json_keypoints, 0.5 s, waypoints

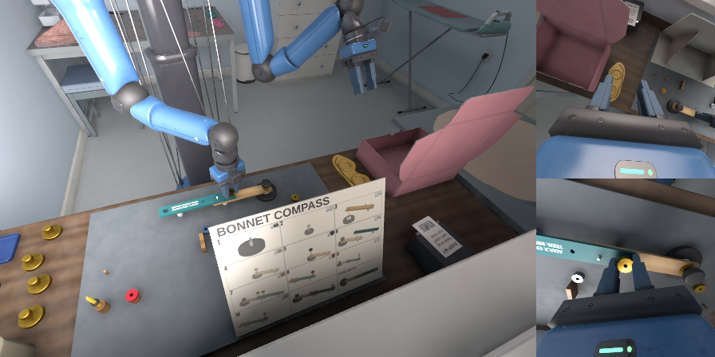R 392 -30 69, 1 0 -100, -17 99 0, 25. L 444 408 346, 61 0 -79, 0 -100 0, 45. Base. Camera 855 -206 689, -54 38 -75, 53 85 4
{"right": {"points": [390.8, -29.8, 189.0, 395.4, -52.5, 69.1, 387.7, -7.8, 68.9]}, "left": {"points": [370.5, 408.1, 440.3, 444.1, 375.6, 345.6, 444.1, 440.2, 345.5]}, "base": [0.0, 0.0, 0.000]}

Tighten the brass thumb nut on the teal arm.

{"right": {"points": [391.0, -31.0, 188.2, 374.2, -40.9, 68.1, 408.5, -19.7, 68.3]}, "left": {"points": [370.6, 408.0, 440.3, 444.2, 375.5, 345.6, 444.2, 440.1, 345.5]}, "base": [-0.1, 0.0, 0.000]}
